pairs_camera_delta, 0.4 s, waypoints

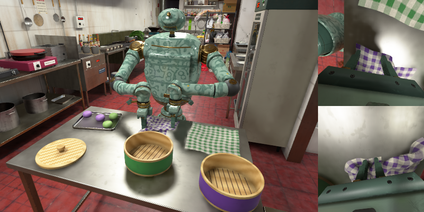R -82 111 1047, -1 91 42, 14 -41 90, 20. L 87 97 1086, -1 91 42, -28 40 -87, 60. Base. Camera 554, 1 -91 -42

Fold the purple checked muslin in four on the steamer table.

R: position x=-25 y=+6 z=-7 rotation rx=+0.4 ry=-15.4 rz=-6.7 | L: position x=+0 y=+3 z=+2 rotation rx=+0.3 ry=+0.1 rz=-0.2 | base forward=+0 left=+0 turn_left=+0.0
